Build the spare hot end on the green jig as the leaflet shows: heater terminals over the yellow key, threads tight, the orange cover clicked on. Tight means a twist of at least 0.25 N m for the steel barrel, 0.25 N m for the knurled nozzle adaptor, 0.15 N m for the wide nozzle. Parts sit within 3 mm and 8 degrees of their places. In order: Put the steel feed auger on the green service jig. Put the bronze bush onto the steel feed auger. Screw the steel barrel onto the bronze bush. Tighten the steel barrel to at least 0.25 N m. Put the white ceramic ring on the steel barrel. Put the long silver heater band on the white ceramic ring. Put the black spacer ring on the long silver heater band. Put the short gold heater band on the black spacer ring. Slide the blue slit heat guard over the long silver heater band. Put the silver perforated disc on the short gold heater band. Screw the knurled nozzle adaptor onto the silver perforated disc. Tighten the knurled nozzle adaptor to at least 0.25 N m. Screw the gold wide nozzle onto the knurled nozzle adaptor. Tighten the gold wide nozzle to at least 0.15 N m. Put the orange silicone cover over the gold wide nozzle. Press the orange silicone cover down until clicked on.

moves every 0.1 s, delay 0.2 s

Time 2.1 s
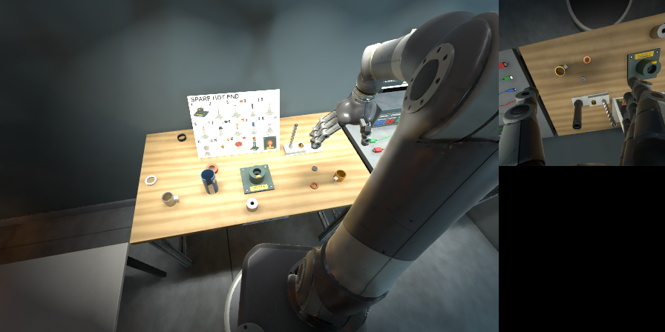C555 R583635373500600500400500507153t500408676i530590678m500590678r470590678e553527287 E504555

hold
Ri500503499r500503499
Ri500513494r500513494
Ri500520490r500520490
Ri500527483r500527483
Ri500521485r500521485
Ri500513490r500513490
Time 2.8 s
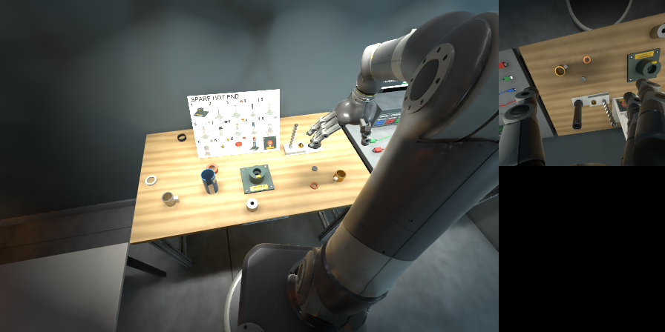C555 R583635373500600500400500507153t500408676i530602673m500590678r470602673e553527287 E504555

Ri500507494r500507494
hold
Rt500501500m500499500
R496500506t500509500m500491500
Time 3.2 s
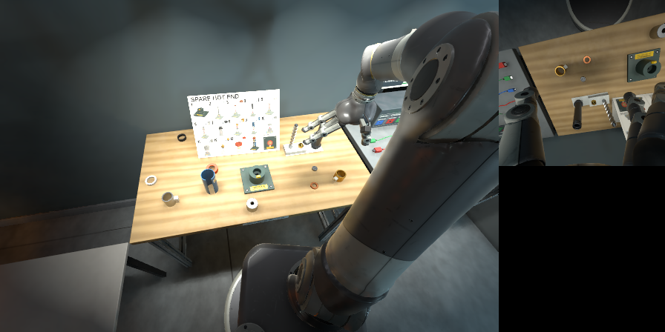C555 R583635373500600500400500507153t500407676i530624658m500590678r470624658e553527287 E504555

R490500515t500512500m500488500
R483501526t500511499m500489499
R477503536t500509499m500490499
R473505542t500507500m500489500
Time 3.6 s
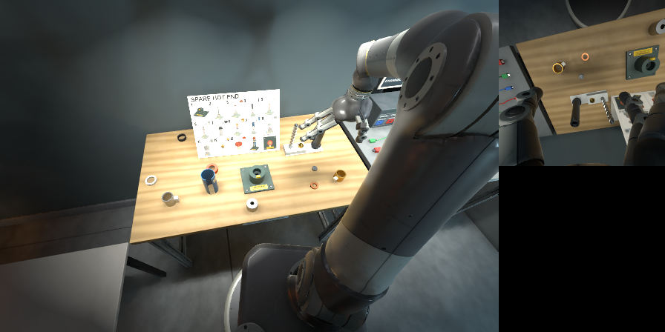C555 R580635378500600500400500507139t500417676i530625657m500579679r470625657e553528289 E504555

R471507545t500507500m500488500
R471508545t500507500m500488500
R472509544501501500500t500507500m500488500
R473513542t500508500m500488500
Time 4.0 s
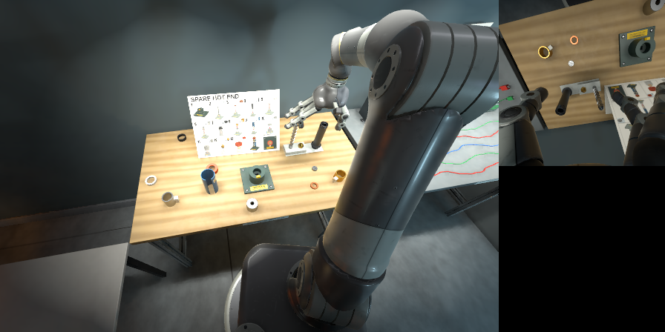C555 R568637396500600499400500507116t500426676i530625657m500565678r470625657e553534303 E504555

R475518539t500508499m500488500
R481520530t500509500m500488500
R489518517t500509500m500488500
R496512506t500510500m500488500
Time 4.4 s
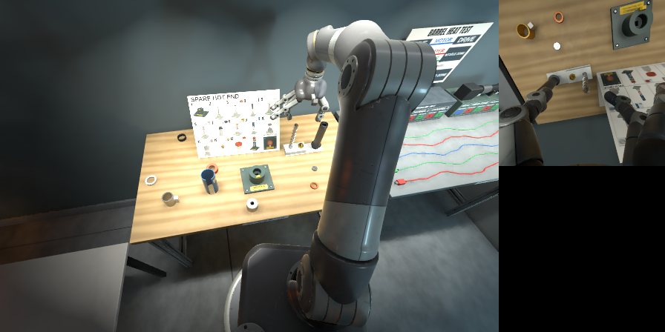C555 R556644414500600499400500508093t500435676i530625657m500551678r470625657e551544319 E504555

Rt500510500m500488500
Rt500510500m500488500
Rt500511500m500488500
R500500500t500511500m500495500
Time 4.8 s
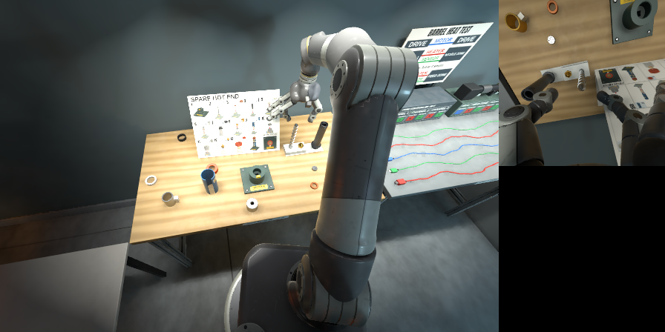C555 R554648417500600500400500508071t500444676i530625657m500538678r470625657e550548324 E504555

Rt500512500m500495500
Rt500512500
Rt500512500
Rt500512500
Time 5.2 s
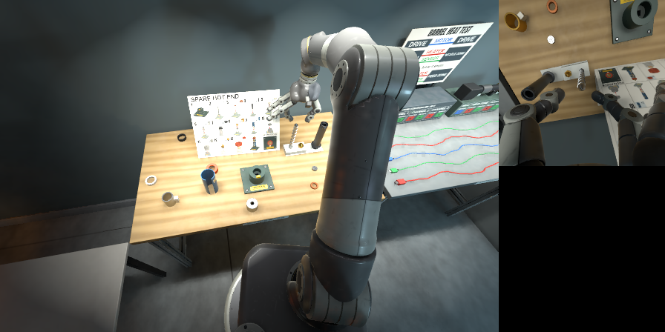C555 R554648417500600500400500508046t500458676i530625657m500527678r470625657e550548324 E504555

Rt500508498i500497503m500487496r500497503
Rt500504500i500500501m500499500r500500501
Rt500508498i500498502m500491497r500498502
Rt500502501i500501499m500506502r500501499
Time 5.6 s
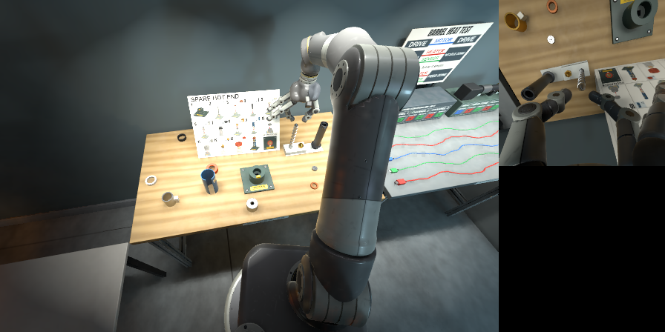C555 R554648417500600500400500508026t500470675i530624658m500520676r470624658e550548324 E504555

Ri500501499r500501499
Rt500498501
Rt500499500i500502498r500502498
hold
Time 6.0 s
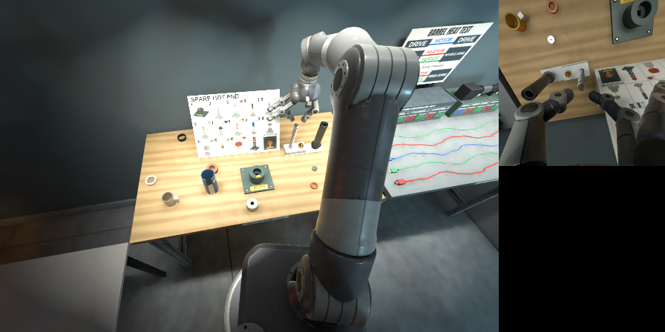C555 R554648417500600500400500508028t500473676i530623658m500524678r470623658e550548324 E504555

Rm500501500
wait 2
R500508500
R501517501
R501523501
R501524500
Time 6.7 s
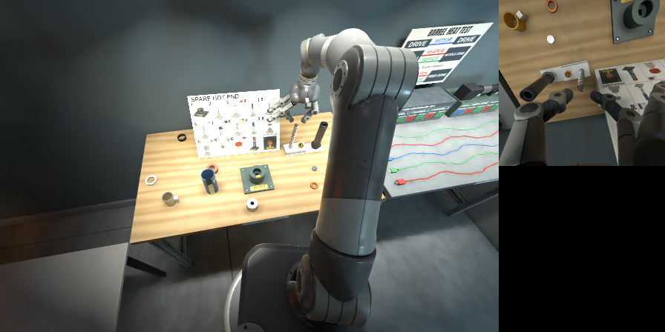C555 R554651418500600500400500508030t500472676i530623659m500526678r470623659e550548324 E504555

R500519499
R500512500
R500505500
hold
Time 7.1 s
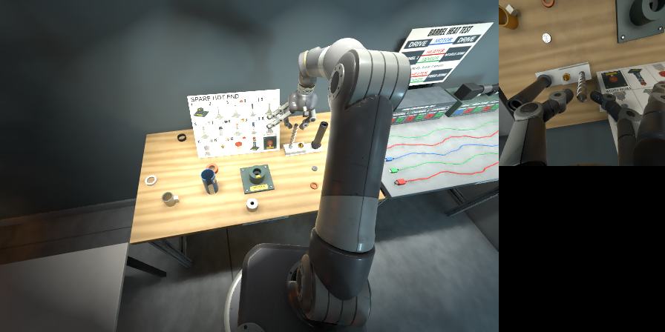C555 R554660418500600500400500508030t500472676i530623659m500526678r470623659e551551327 E504555

hold
R500501500t500505500i500502498m500495500r500502498
hold
R500501500t500505500m500495500
R500501500t500505500m500495500
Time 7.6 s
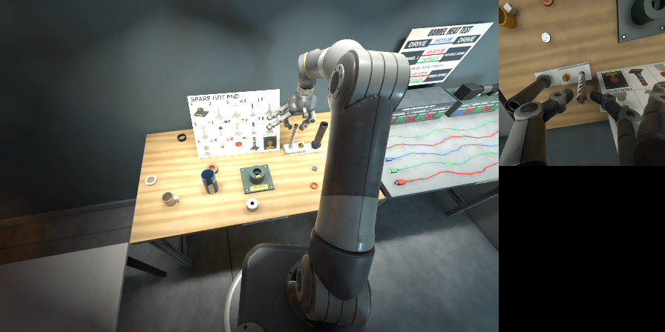C555 R554661418500600500400500508029t500473676i530623659m500525678r470623659e551552327 E504555

R500502499t500505500m500495500
Rt500505500m500495500
R500501500t500502499i500502498m500495498r500502498
Rt500507497i500499501m500487494r500499501
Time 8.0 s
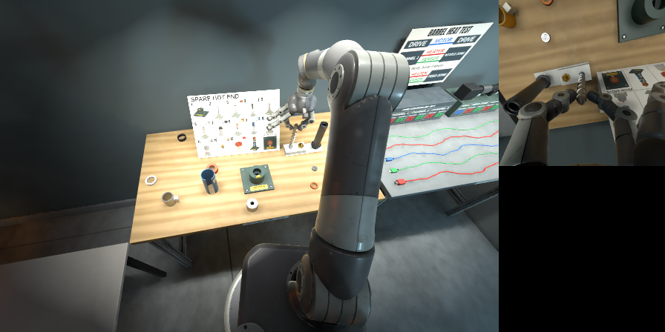C555 R554661418500600500400500508017t500479676i530622659m500519679r470622659e551552327 E504555

Rt500512495i500495504m500479491r500495504
R500501500t500514494i500492506m500479490r500492506
Ri500491507m500478491r500491507
Ri500492506r500492506
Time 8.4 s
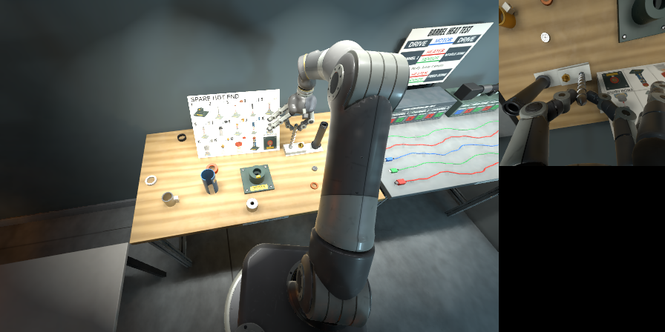C555 R554662418500600500400500508014t500480676i530618663m500517678r470618662e551552327 E504555

R501499500i500492505r500492505
R501493500i500495503r500495503
R500485500i500496503r500496503
R499478499i500494503r500494503
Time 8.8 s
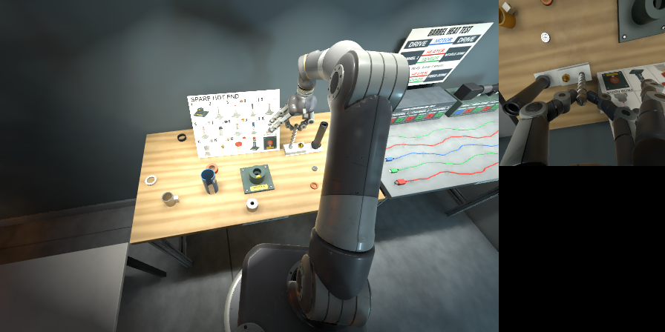C555 R554662418500600500400500508014t500480675i530609669m500517678r470609669e551552328 E504555

R497475497i500496502r500496502
R490472490i500502499r500502499
R481471482
R474472474
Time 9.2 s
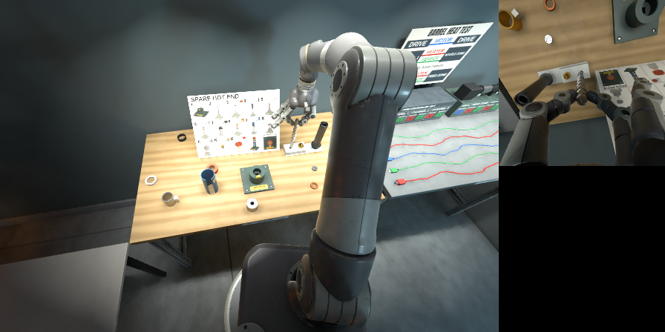C555 R553652416500600500400500508014t500480675i530599676m500517678r470599676e551549324 E504555

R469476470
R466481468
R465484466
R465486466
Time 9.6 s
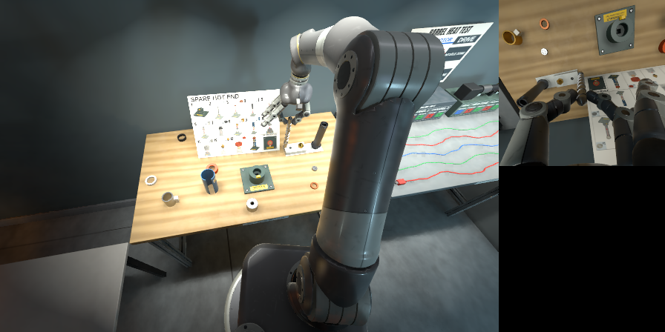C555 R541641405500600501400500508014t500480675i530606672m500517678r470606672e546539313 E504555

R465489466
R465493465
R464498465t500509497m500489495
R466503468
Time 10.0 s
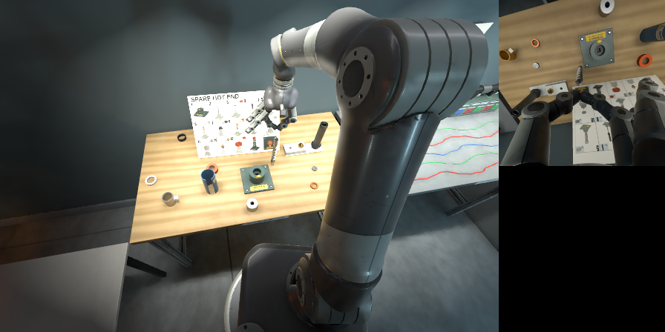C555 R525636389500600501400500508000t500487673i530606672m500505673r470606671e542531300 E504555

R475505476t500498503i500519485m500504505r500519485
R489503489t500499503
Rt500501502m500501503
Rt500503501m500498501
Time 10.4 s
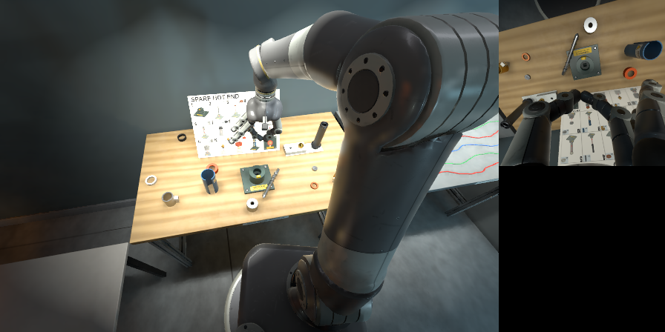C555 R513637377500600501400500508000t500486675i530615666m500508676r470615665e539528290 E504555

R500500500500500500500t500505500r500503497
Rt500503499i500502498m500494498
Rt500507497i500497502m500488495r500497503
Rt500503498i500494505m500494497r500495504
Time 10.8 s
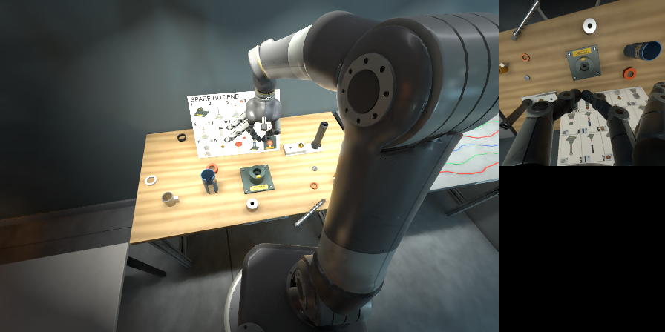C555 R513637377500600500400500508000t500488676i530623659m500508679r470622659e539528290 E504555

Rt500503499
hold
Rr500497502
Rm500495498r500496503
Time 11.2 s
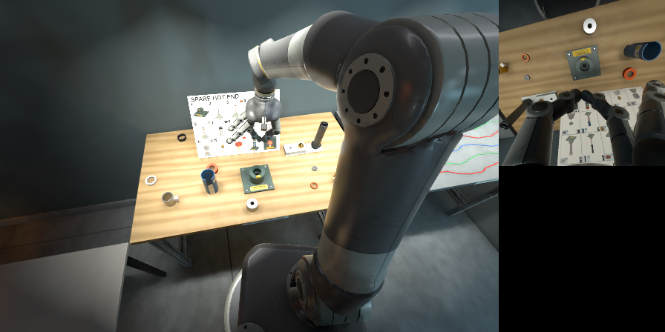C555 R513637377500600500400500508000t500488676i530615666m500507678r470617664e538528290 E504555

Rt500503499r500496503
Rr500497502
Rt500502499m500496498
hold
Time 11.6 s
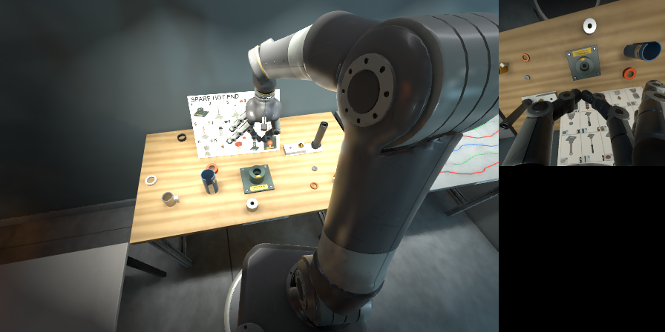C555 R513637377500600500400500508000t500488676i530614666m500507678r470613666e538528290 E504555

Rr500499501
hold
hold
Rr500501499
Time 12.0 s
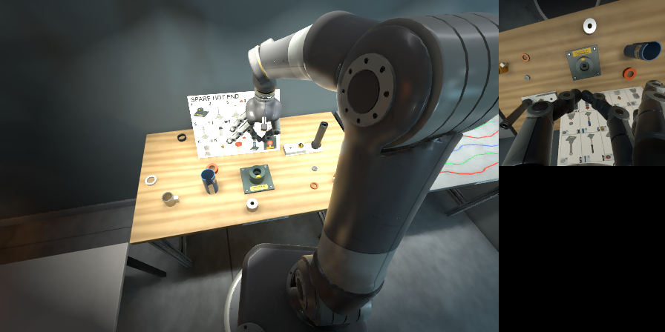C555 R513637377500600500400500508000t500488676i530614666m500508678r470612667e538528290 E504555

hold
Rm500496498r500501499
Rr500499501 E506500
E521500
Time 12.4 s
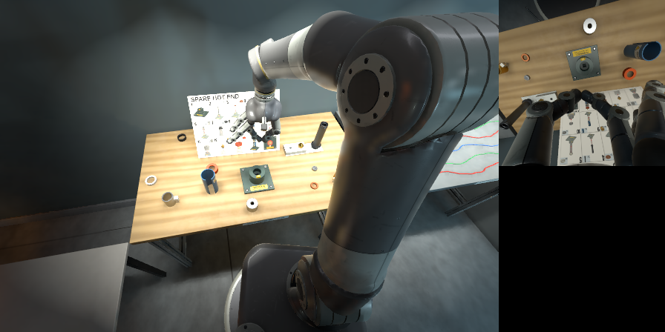C555 R513637377500600500400500508000t500488676i530614666m500508678r470612667e538528290 E504555

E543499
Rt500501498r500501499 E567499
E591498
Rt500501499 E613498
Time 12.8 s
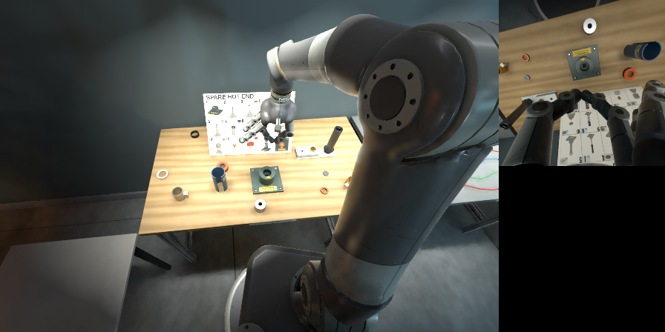C555 R529637375500600500402500519000t500488676i530614666m500508678r470611668e545528285 E511555

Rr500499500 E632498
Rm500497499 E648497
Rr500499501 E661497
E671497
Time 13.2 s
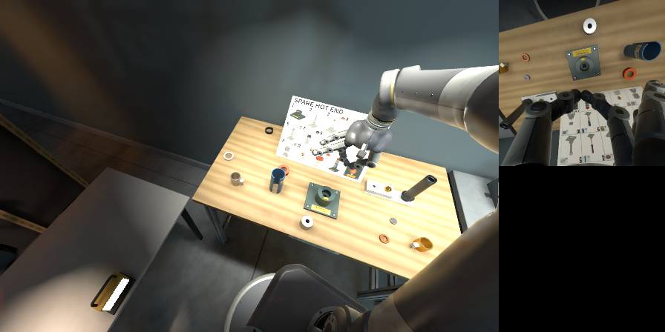C554 R596637343500600500424500565000t500487675i530614666m500507678r470611667e566528257 E540554

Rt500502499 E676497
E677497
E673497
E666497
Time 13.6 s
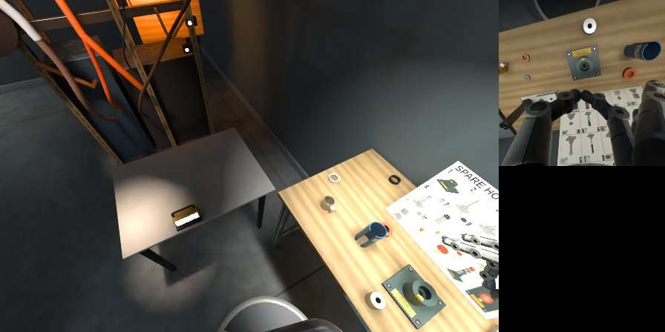C554 R648637247500600500489500599000t500487675i530614666m500507678r470611668e567528206 E583553

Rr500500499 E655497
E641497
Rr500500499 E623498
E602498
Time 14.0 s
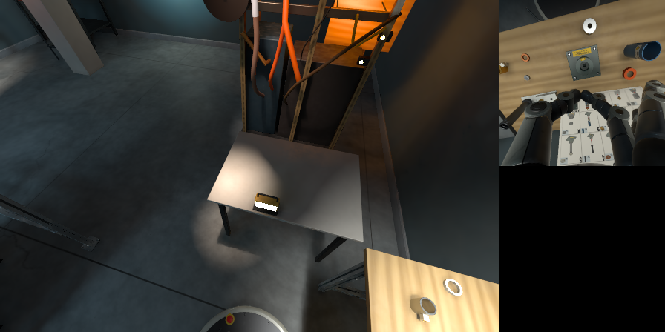C553 R621637145500600500558500581000t500487675i530614666m500507678r470610668e534528168 E625553

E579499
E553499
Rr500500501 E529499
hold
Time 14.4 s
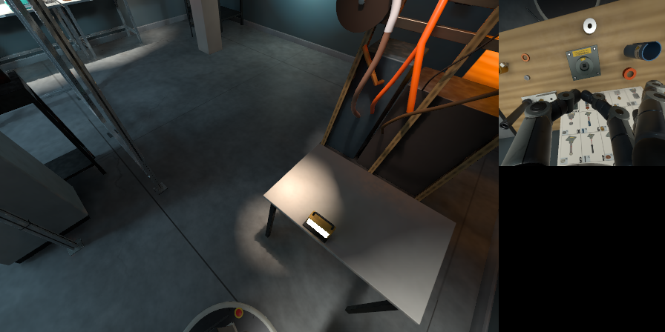C552 R573638102500600500588500548000t500487675i530614666m500507678r470610667e504529161 E651552

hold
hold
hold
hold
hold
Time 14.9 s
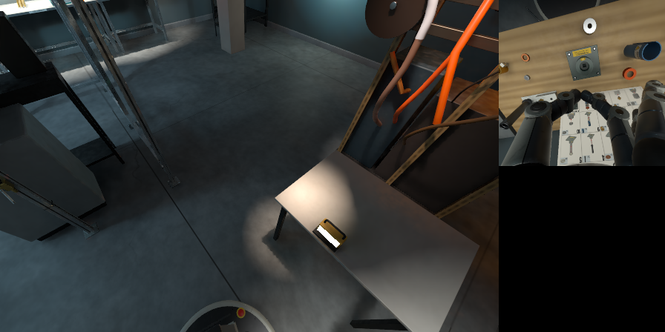C552 R564638097500600500591500542000t500487675i530614666m500507678r470610668e499529161 E655552

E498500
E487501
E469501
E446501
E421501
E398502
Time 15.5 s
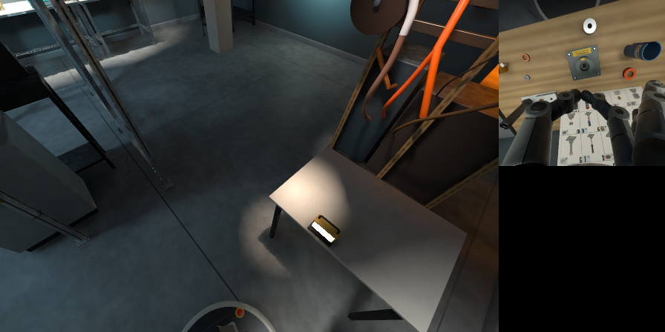C552 R575638103500600500587500549000t500487675i530614666m500507678r470610668e505529161 E650552

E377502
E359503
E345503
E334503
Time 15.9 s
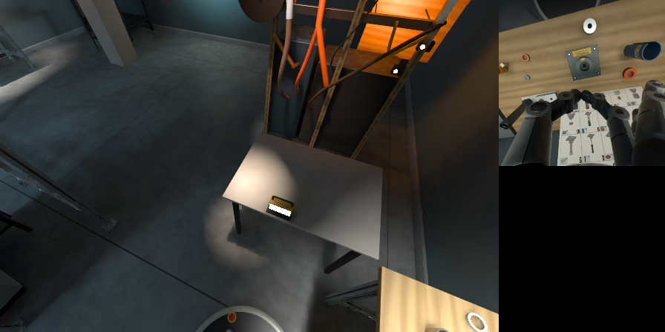C553 R624637149500600500556500583000t500487675i530614666m500507678r470610668e535528169 E624553

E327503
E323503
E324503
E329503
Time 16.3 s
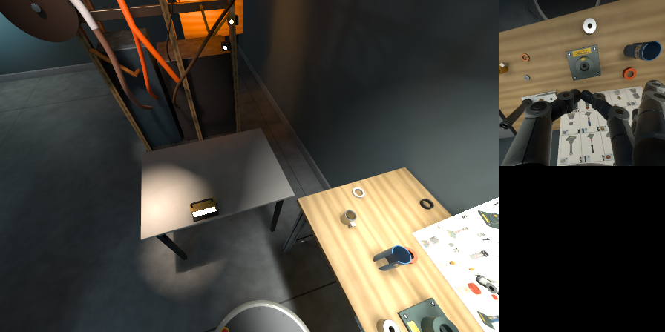C554 R647637252500600500486500599000t500487675i530614666m500507678r470610668e568528208 E581553

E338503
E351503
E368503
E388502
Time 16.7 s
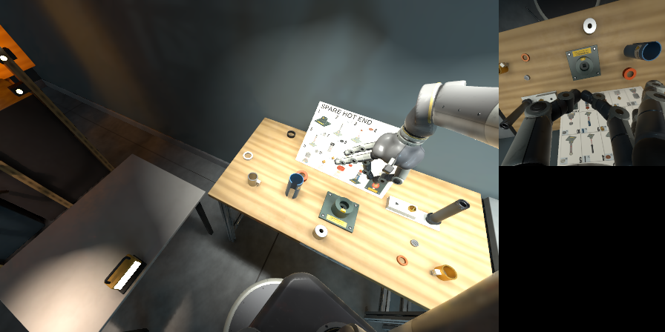C554 R593637346500600500422500562000t500487675i530614666m500507678r470610668e565528259 E538554

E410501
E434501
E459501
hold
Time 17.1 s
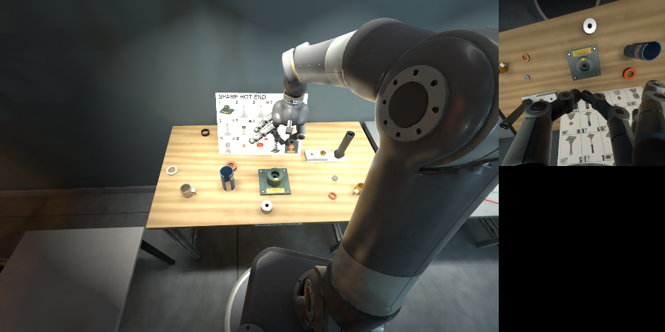C555 R528637375500600500402500518000t500487675i530614666m500507678r470610668e544528286 E510555

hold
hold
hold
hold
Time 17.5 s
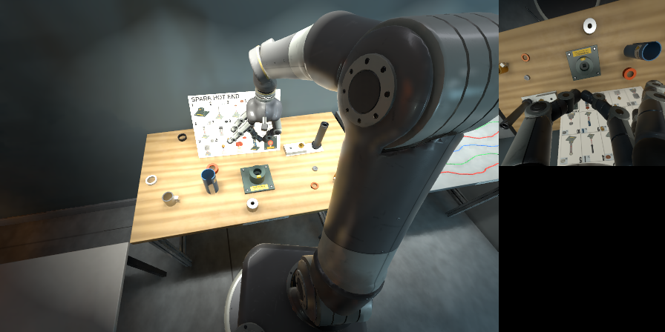C555 R513637377500600500400500508000t500487675i530614666m500507678r470610668e538528290 E504555

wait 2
B497500500
B490500500
B482500500
B473500500
B464500500
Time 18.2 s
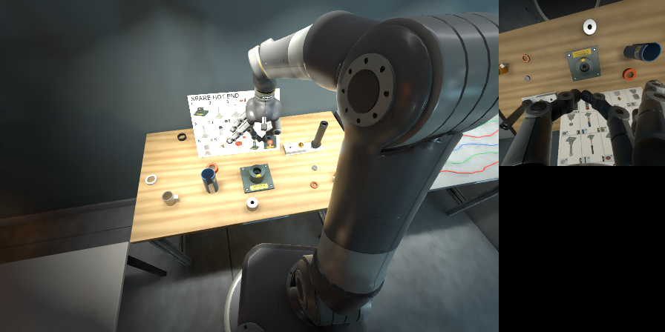C555 R513637377500600500400500508000t500487675i530614666m500507678r470610668e538528289 E504555

B457500500
B451500500
B445500500
B441500501
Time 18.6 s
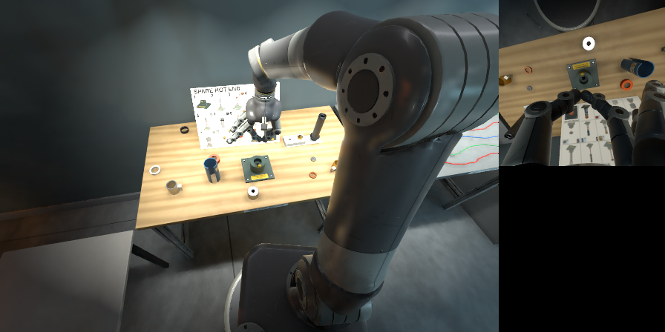C555 R513637377500600500400500508000t500487675i530614666m500507678r470610668e538528290 E504555

B437500501
B434500500
B432500500
B432500500
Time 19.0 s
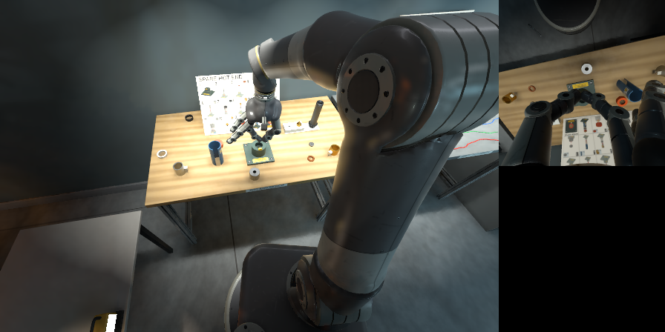C555 R513637377500600500400500508000t500487675i530614666m500507678r470610668e538528290 E504555

Rt500502499 B433500500
B436500500
R500500500 B439500500
B443500500
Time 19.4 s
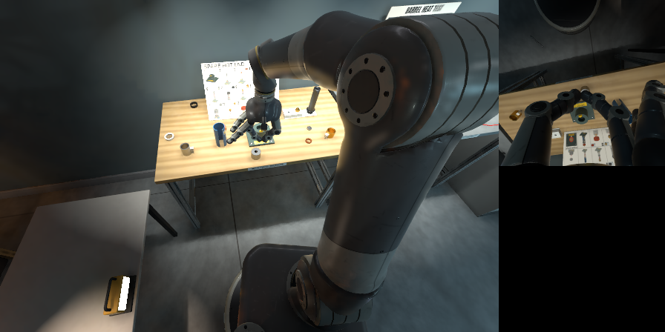C555 R513637377500600500400500508000t500487675i530614666m500507678r470610668e538528290 E504555

B448500501
B455500501
B462500500
B469500500
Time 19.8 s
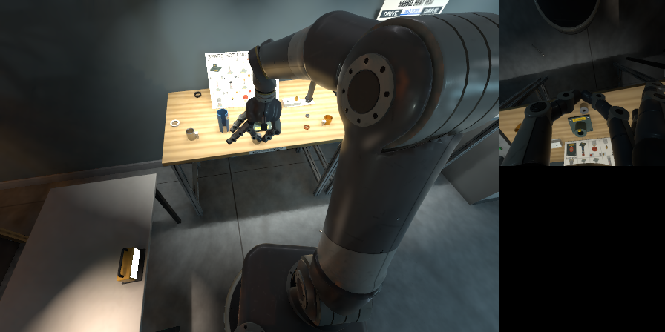C555 R513636377500600501400500508000t500487675i530614666m500507678r470610668e538528290 E504555

B477500500
B486500500
hold
hold
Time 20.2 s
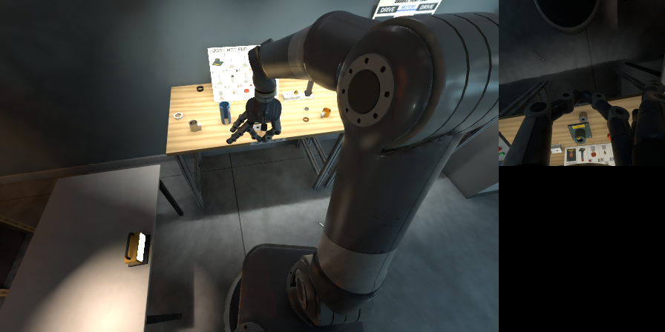C555 R513636377500600501400500508000t500487675i530614666m500507678r470610668e538528291 E504555

hold
hold
hold
Rt500498501i500501499m500501500r500499500
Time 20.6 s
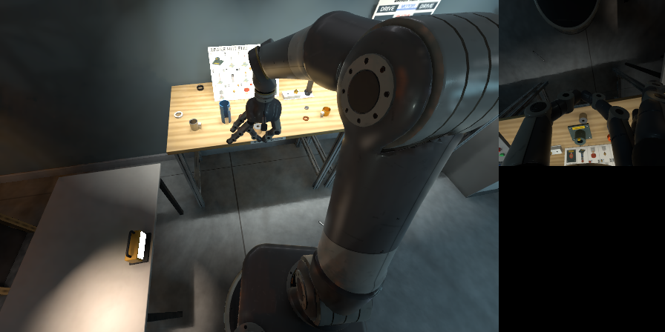C555 R513637377500600500400500508000t500487675i530614666m500507678r470610668e538528290 E504555

Rt500479507i500495503m500518504r500494503
Rt500450509i500486508m500551508r500488506
Rt500437504i500487507m500574502r500484508
Rt500444497i500487506m500554498r500487507
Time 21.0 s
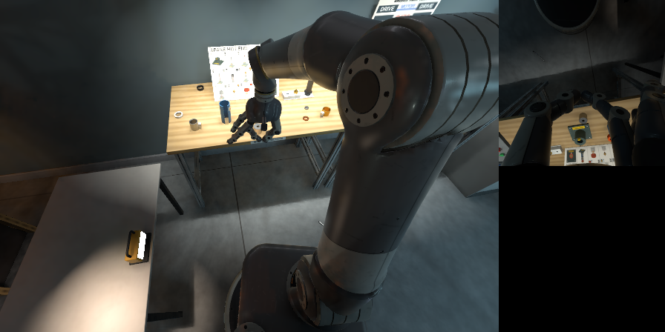C555 R513637377500600500400500508006t500483677i530611668m500512679r470608669e538528290 E504555

Rt500461491i500494501m500530494r500492504
Rt500478492i500494501m500516494
Ri500498499
Ri500503497
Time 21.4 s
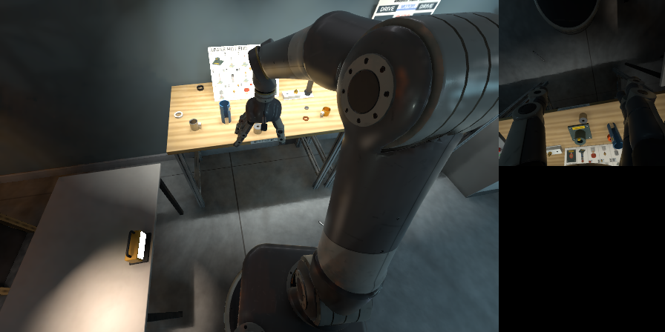C555 R513637377500600500400500508139t500418681i530590680m500580682r470592677e538528290 E504555

R502501500500501500500t500506499i500495498m500494499r500491500
R505503500500502500500t500511500i500491499m500489500r500487501
R510507500500504500500t500511500i500489500m500489500r500489500
R516510500500507500500t500509499i500490499m500490499r500490499
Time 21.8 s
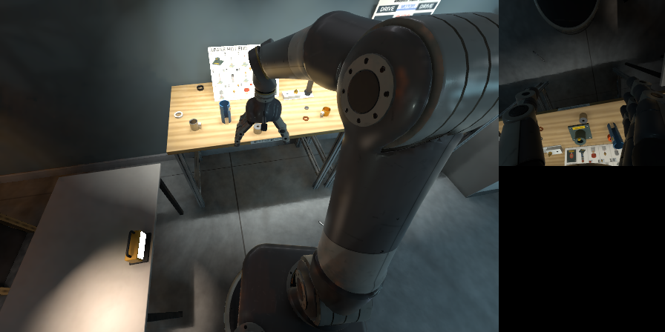C555 R513637377500600500400500509153t500410676i530587679m500588679r470588678e539528290 E504555

R525516501500512500500t500507499i500490499m500490499r500490499
R536522502500517500500t500507500i500489500m500489500r500489500
R543527501500520500500t500506500i500488500m500488500r500488500
R545529501500521500500t500507500i500488500m500488500r500488500
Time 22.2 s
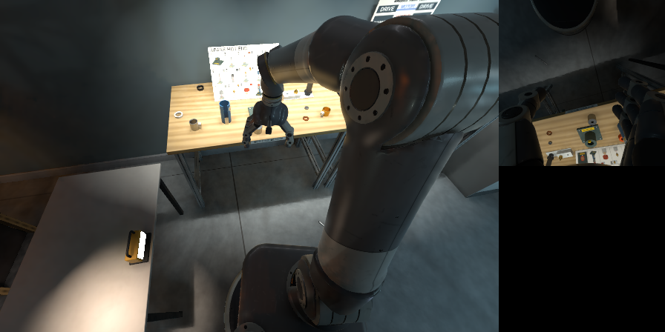C555 R520642377501600500402500520126t500423676i530571678m500572678r470572678e540528291 E504555

R545529501500521500500t500508500i500488500m500488500r500488500
R546528502501521500500t500509499i500488500m500488500r500488500
R546529501501521500500t500509499i500488500m500488500r500488500
R545529502500521500500t500510500i500488500m500488500r500488500
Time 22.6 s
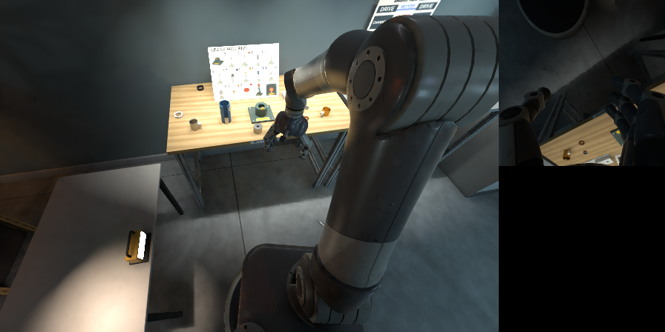C555 R538653378500600500412501547107t500429676i530559678m500559678r470559678e543530296 E504555

R546529502500521500500t500511500i500488500m500488500r500488500
R546529502501521500500t500511500i500488500m500488500r500488500
R545528501501521500500t500511500i500488500m500488500r500488500
R546529501500522499500t500512500i500495500m500495500r500495500
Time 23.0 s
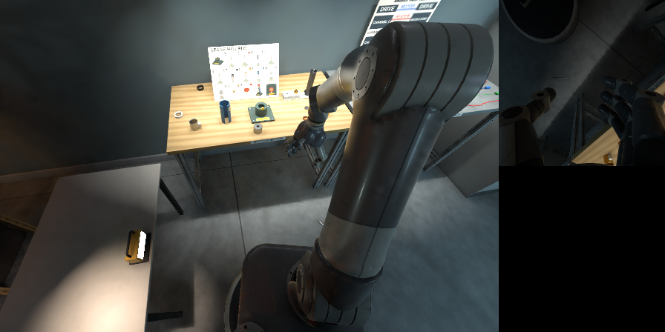C555 R558666379500600499432500573082t500440676i530544678m500545678r470545678e549534305 E504555

R546529501500522499500t500512500i500495500m500495500r500495500
R545529502501521500500t500512500m500497500
R545528501501521500500t500512500i500498500
R546528502501521499500t500502500i500498500m500498500r500498500
